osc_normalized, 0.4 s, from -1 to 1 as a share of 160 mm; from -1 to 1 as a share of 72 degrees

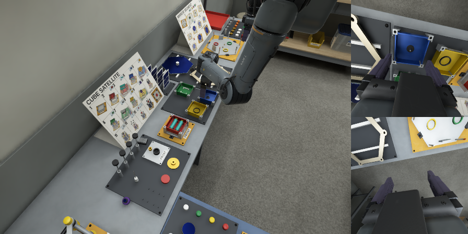R 170 -440 215, 0 0 -100, 0 -100 0, 94. L 268 -18 60, 0 0 -100, 0 100 0, 93. Base. Camera 48 858 862, 28 -59 -76, -90 -43 0

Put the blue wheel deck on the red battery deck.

[0.000, 0.000, 0.000, 0.000, 0.000, 0.000, -1.00, -0.052, -0.003, 0.015, -0.004, 0.004, -0.490, -0.98, 0.000, 0.000, 0.000]
